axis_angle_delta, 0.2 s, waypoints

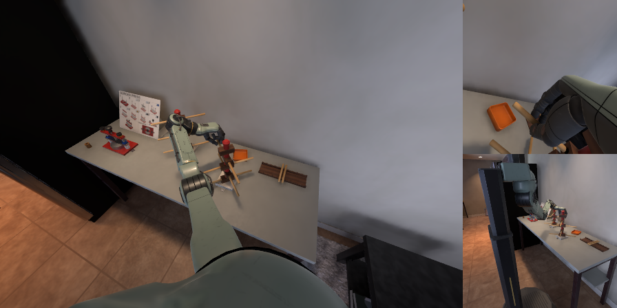R 687 357 220, 17 -37 -91, 71 -60 37, 7, tips 19 38 149, 31 65 150, 8 63 150, -13 51 68. Base. Head 23 46. Camera 104 32 798, 64 27 -72, 39 -92 0

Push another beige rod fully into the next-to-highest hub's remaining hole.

position: -0.5 -0.5 0.0; rotation: -0.82 -0.15 0.55 0.2; gripper: 0.0; thumb: 0.1 1.0 -0.3; index: -0.1 -0.4 -0.2; middle: -0.1 -0.7 -0.3; ring: 0.0 0.0 0.0
base: 0.0 -0.1 0.0
